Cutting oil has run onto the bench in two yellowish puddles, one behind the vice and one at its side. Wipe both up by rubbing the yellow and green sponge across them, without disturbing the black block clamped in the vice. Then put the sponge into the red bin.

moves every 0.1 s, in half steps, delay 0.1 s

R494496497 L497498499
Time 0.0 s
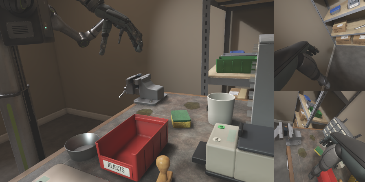C517 R487518434500600500598500522114t518487647i525624648m505625649r485625645l467623622e403425377 L483518695500600500402500478114t518513647i525376648m505376649r485375645l467377622e384507693

R501492502503500498500e494526490
R511484507507500496500e488560479
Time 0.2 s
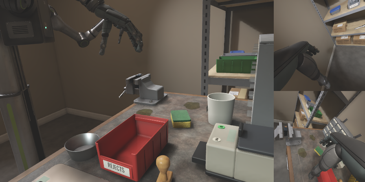C517 R487518434500600500598500522114t518487647i525624648m505625649r485625645l467623622e403426377 L483518695500600500402500478114t518513647i525376648m505376649r485375645l467377622e384507693

R526476513517502490500t500502500i500499500m500499500r500498500l500499501e489552481
R539470512525502483500t500506502i500497501m500498500r500496500l500498501e494526490
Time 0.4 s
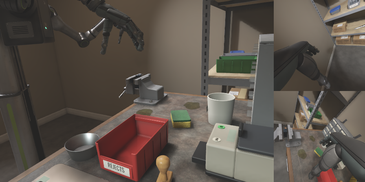C517 R490517435502600504598497522114t518488647i525624649m505624649r485625645l467623623e402431375 L483518695500600500402500478114t518513647i525376648m505376649r485375645l467377622e384507693

R551478489525504483500t500503501m500497500r500497500l500498501
R560492459518504487500m500497500
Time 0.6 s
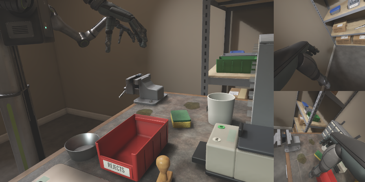C517 R494514436507599512597491521113t518491648i525622649m505623649r485622645l467621623e401433375 L483518695500600500402500478114t518513647i525376648m505376649r485375645l467377622e384507693

R564510431510506494500t500501500i500497500r500498500
R563532416503510501500i500501500m500499500l500498501
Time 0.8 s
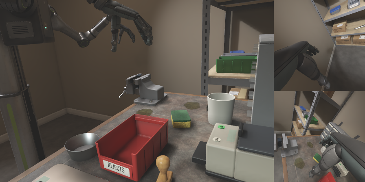C517 R502515429509598516598488518111t518492648i525619650m505621649r485621645l467621624e400442373 L483518695500600500402500478114t518513647i525376648m505376649r485375645l467377622e384507693

R558554412498514504500t500499500i500501500r500499500l500501500
R558572419492516507500t500502500i500498500m500496500r500497500l500501500
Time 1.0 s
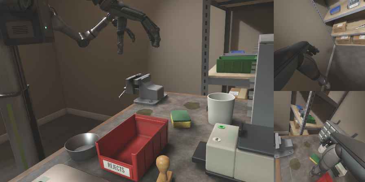C517 R506519423509598515598489515112t518492648i525622649m505621649r485620645l467620624e400456372 L483518695500600500402500478114t518513647i525376648m505376649r485375645l467377622e384507693

R562584430491516508500t500504500i500495500m500495500r500496500l500499501
R566594446489518509500i500497500m500495500r500496500l500496502
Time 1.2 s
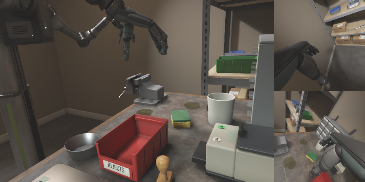C517 R513528415506599512599492510102t518495648i525613651m505617649r485617645l467620624e402471373 L483518695500600500402500478114t518513647i525376648m505376649r485375645l467377622e384507693

R571602462488518507500t500504500i500503498m500495500r500496500
R574606481488518507500i500505498m500497500l500496502
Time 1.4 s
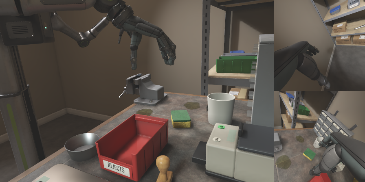C517 R517534412505599510600495506100t518496648i525612652m505615649r485615645l467616626e407486378 L483518695500600500402500478114t518513647i525376648m505376649r485375645l467377622e384507693

R575606499490518506500t500504500i500503498m500496500r500496500l500497501
R577602518490518506500i500507498m500499500r500498500l500499501
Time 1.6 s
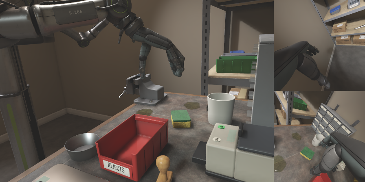C517 R525546412503600507600497500095t518499648i524611652m505612649r485613645l467613627e413499385 L483518695500600500402500478114t518513647i525376648m505376649r485375645l467377622e384507693

R575600535489516504500t500511501i500503499m500497500
R570596550489514504500t500500499i501509498r500498500l500499501
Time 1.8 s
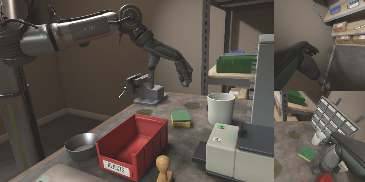C517 R532555414501600504600499495090t518504649i524612652m505611649r485612645l467613628e420509394 L483518695500600500402500478114t518513647i525376648m505376649r485375645l467377622e384507693

R558588550490512503500t500500499i501504498
R537572537t500497499i501501498
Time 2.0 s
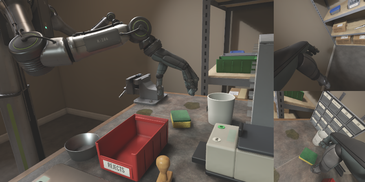C517 R537563419499600502600501492093t518502648i525615651m505610649r485611645l467612628e426517403 L483518695500600500402500478114t518513647i525376648m505376649r485375645l467377622e384507693

R517552518495504498500i500494498
R503530505i500496498
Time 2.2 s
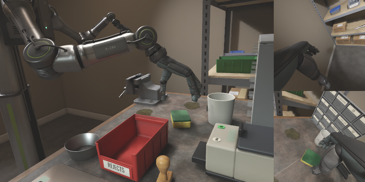C517 R539567420499600501600501491091t518502648i525611650m505610649r485611645l467612628e428521408 L483518695500600500402500478114t518513647i525376648m505376649r485375645l467377622e384507693

Rt500506501i500505500m500498500
Rt500499500i500499500m500499500
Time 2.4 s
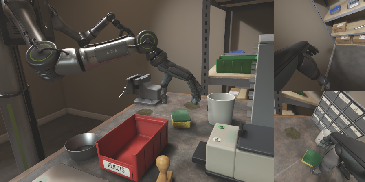C517 R538568420500600500600500491090t518505648i525615650m505609649r485611645l467612628e428522409 L483518695500600500402500478114t518513647i525376648m505376649r485375645l467377622e384507693

Rt500499500
Rt500497500m500501500
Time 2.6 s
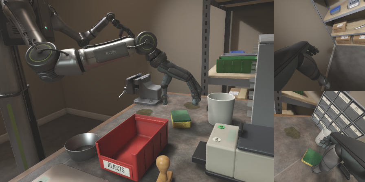C517 R538568420500600500600500491089t518503648i525609650m505609649r485611645l467612628e428522409 L483518695500600500402500478114t518513647i525376648m505376649r485375645l467377622e384507693

hold
hold
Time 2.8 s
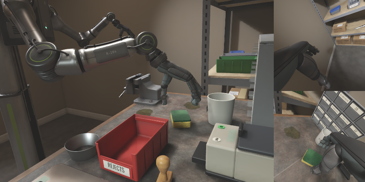C517 R539568420500600500600500491090t518502648i525609649m505610649r485611645l467612628e428522409 L483518695500600500402500478114t518513647i525376648m505376649r485375645l467377622e384507693

R497496499
R495494498
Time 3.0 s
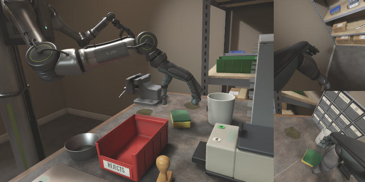C517 R539568420500600500600500491090t518502648i525609649m505610649r485611645l467612628e428522409 L483518695500600500402500478114t518513647i525376648m505376649r485375645l467377622e384507693

hold
hold
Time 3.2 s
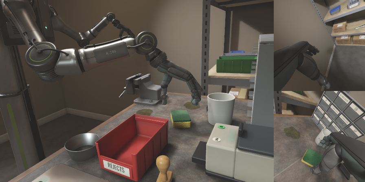C517 R538568420500600500600500491090t518502648i525609649m505610649r485611645l467612628e427522409 L483518695500600500402500478114t518513647i525376648m505376649r485375645l467377622e384507693

R497496499
hold
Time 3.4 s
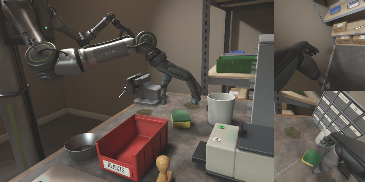C517 R538568420500600500600500491090t518502648i525609649m505610649r485611645l467612628e427522408 L483518695500600500402500478114t518513647i525376648m505376649r485375645l467377622e384507693

hold
R500510500500502500500t500501500i500499500m500498500r500498500l500497501
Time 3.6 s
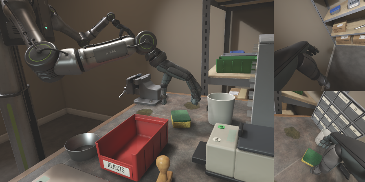C517 R538568420500600500600500491090t518502648i525609649m505610649r485611645l467612628e427522408 L483518695500600500402500478114t518513647i525376648m505376649r485375645l467377622e384507693

R501526502m500499500r500496500
R504546502500504500500t500506500i500497500m500498500
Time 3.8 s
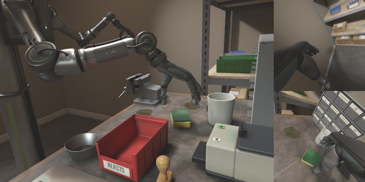C517 R538571420500600500600500490088t518503648i525608649m505609649r485608645l467610629e428523409 L483518695500600500402500478114t518513647i525376648m505376649r485375645l467377622e384507693

R505558504t500502500i500498500m500497500
R504560502t500502500m500499500
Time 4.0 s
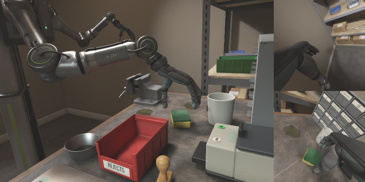C517 R539576420500600500599500489084t518505648i525607649m505607649r485607645l467609629e428525412 L483518695500600500402500478114t518513647i525376648m505376649r485375645l467377622e384507693

R500552500t500506500i500496500m500497500r500495500l500495501
R498542501t500502500i500497500r500497500l500493501
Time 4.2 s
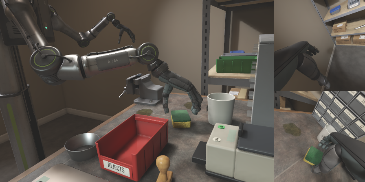C517 R539580420500600500599500489079t518508648i525605649m505606649r485604645l467606629e428527414 L483518695500600500402500478114t518513647i525376648m505376649r485375645l467377622e384507693

R496530500t500504500i500495500m500494500r500494500l500491501
R496518500t500506500i500493500m500492500r500493500l500491500
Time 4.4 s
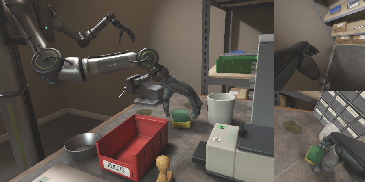C517 R539583420500600500599500489075t518509648i525602649m505603649r485601645l467600630e428528415 L483518695500600500402500478114t518513647i525376648m505376649r485375645l467377622e384507693

Rt500509500i500490500m500490500r500490500
Rt500510500i500489500m500489500r500490500l500495500
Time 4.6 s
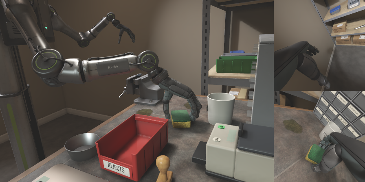C517 R539584420500600500599500489066t518514648i525597649m505598649r485597645l467596630e428528415 L483518695500600500402500478114t518513647i525376648m505376649r485375645l467377622e384507693

Rt500499500i500499500m500499500r500496500l500499500
Rt500505500i500497500m500499500r500496500l500497500
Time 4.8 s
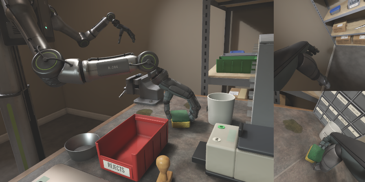C517 R539584420500600500599500489062t518515648i525594649m505594649r485592645l467594630e428528415 L483518695500600500402500478114t518513647i525376648m505376649r485375645l467377622e384507693

Rt500512498i500495499m500498499r500497500l500497500
Rt500516498i500492499m500496499
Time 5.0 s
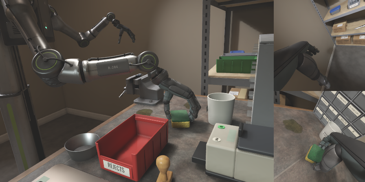C517 R539584420500600500599500489055t518520648i525592649m505593649r485591645l467592630e428528415 L483518695500600500402500478114t518513647i525376648m505376649r485375645l467377622e384507693

Rt500514498i500492499m500495499r500496500l500497500
Rt500512499i500492500m500495500r500495500l501496500
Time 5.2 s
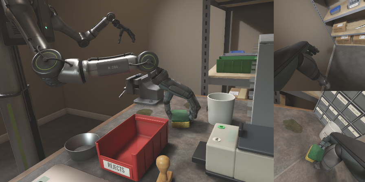C517 R539584420500600500599500489050t518523647i525590649m505592648r485590645l467591630e428528415 L483518695500600500402500478114t518513647i525376648m505376649r485375645l467377622e384507693

Rm500495500r500495500
Rt500511498i500493499m500495500r500495500l500496500
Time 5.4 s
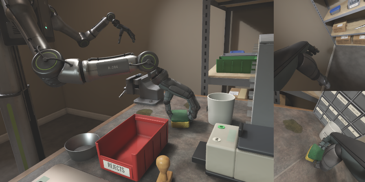C517 R539584420500600500599500489046t519525648i525588649m505590649r485588645l467588630e428528415 L483518695500600500402500478114t518513647i525376648m505376649r485375645l467377622e384507693

Rt500508499m500495500r500494500l500496500
Rt500505499i500495499
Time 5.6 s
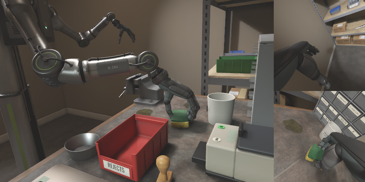C517 R539584420500600500599500489043t519526648i525586649m505587649r485586645l467585630e428528415 L483518695500600500402500478114t518513647i525376648m505376649r485375645l467377622e384507693

Rt499503500i500497500r500495499l500498500
Rt499503500l500498500
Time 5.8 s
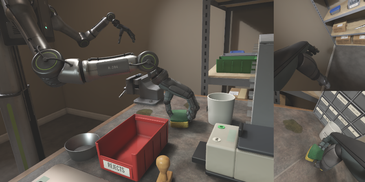C517 R539584420500600500599500489044t519525648i525586649m505586649r485585645l467585630e428528415 L483518695500600500402500478114t518513647i525376648m505376649r485375645l467377622e384507693

Rt499503500i500498500m500499500
R498494501t499503500r500496500
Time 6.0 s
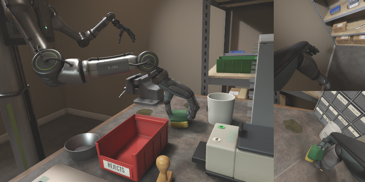C517 R539584420500600500599500489046t519523648i525587649m505586649r485584645l467583630e428528415 L483518695500600500402500478114t518513647i525376648m505376649r485375645l467377622e384507693

R498478501500502500500
R504462507500506500500
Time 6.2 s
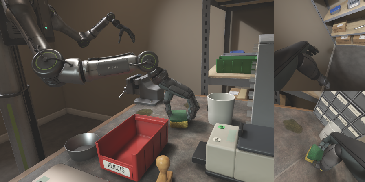C517 R539583420500600500599500489048t518521649i525587649m505586649r485583645l467583630e428528415 L483518695500600500402500478114t518513647i525376648m505376649r485375645l467377622e384507693

R519452529500512500500t499504499
R537456557500516500500i500498500
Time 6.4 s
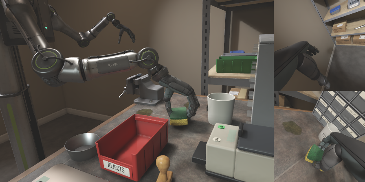C517 R540579422500600500599500486049t518521649i525587649m505586649r485583645l467583630e429527415 L483518695500600500402500478114t518513647i525376648m505376649r485375645l467377622e384507693

R559470584500518500500
R576486597500520500500
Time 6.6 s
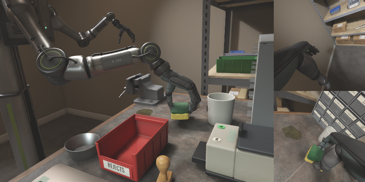C517 R546576430500600501598500479050t518520648i525587650m505586649r485583645l467583630e434528421 L483518695500600500402500478114t518513647i525376648m505376649r485375645l467377622e384507693

R589498599498520501500
R597502594498518501500
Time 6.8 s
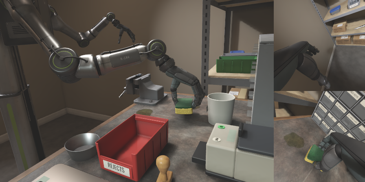C517 R552576437500600501597500475050t518520648i525587650m505586649r485583645l467583630e442528431 L483518695500600500402500478114t518513647i525376648m505376649r485375645l467377622e384507693

R601502585499516498500
R595502575499514498500
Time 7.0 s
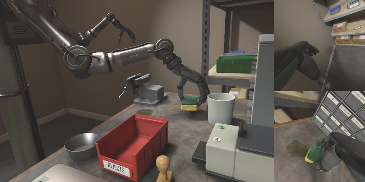C517 R561577444499600501595501470050t518520648i525587650m505586649r485583645l467583630e451525441 L483518695500600500402500478114t518513647i525376648m505376649r485375645l467377622e384507693

R577500558499510498500
R554498538499506498500
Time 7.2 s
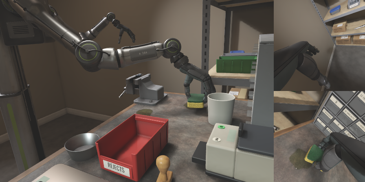C517 R570577451499600501594501466050t518520648i525587650m505586649r485583645l467583630e458521449 L483518695500600500402500478114t518513647i525376648m505376649r485375645l467377622e383507693

R527498519499504498500
hold
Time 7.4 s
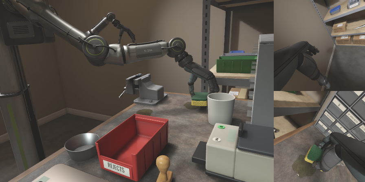C517 R572577452499600500594501465050t518520648i525587650m505586649r485583645l467583630e462518453 L483518696500600500402500478114t518513647i525376648m505376649r485375645l467377622e383507693

hold
hold
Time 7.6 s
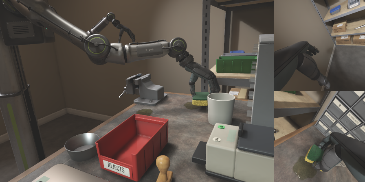C517 R573577452500600500594500465050t518520648i525587650m505586649r485582645l467583630e462518454 L483518695500600500402500478114t518513647i525376648m505376649r485375645l467377622e383506693

hold
hold
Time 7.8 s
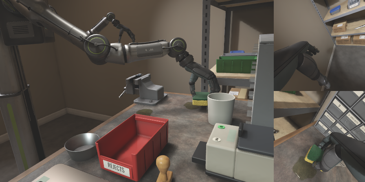C517 R573577452500600500594500465050t518520648i525587650m505586649r485583645l467583630e462518454 L483518695500600500402500478114t518513647i525376648m505376649r485375645l467377622e383506693

hold
hold
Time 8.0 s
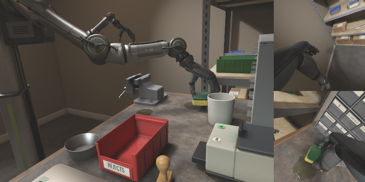C517 R573577453500600500594500465050t518520648i525587650m505586649r485583645l467583630e462518454 L483518695500600500402500478114t518513647i525376648m505376649r485375645l467377622e383507693

R498498497
hold
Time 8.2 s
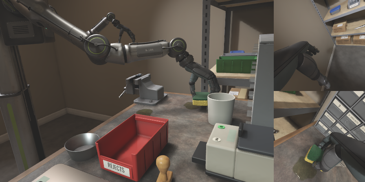C517 R573577452500600500594500465050t518520648i525587650m505586649r485582645l467583630e462518454 L483518695500600500402500478114t518513647i525376648m505376649r485375645l467377622e383507693

hold
L497498499
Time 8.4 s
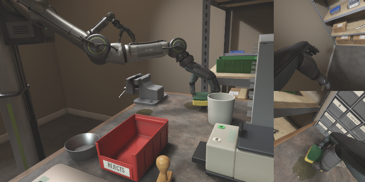C517 R573577452500600500594500465050t518520648i525587650m505586649r485582645l467583630e462518454 L483518695500600500402500478114t518513647i525376648m505376649r485375645l467377622e383507693

hold
hold
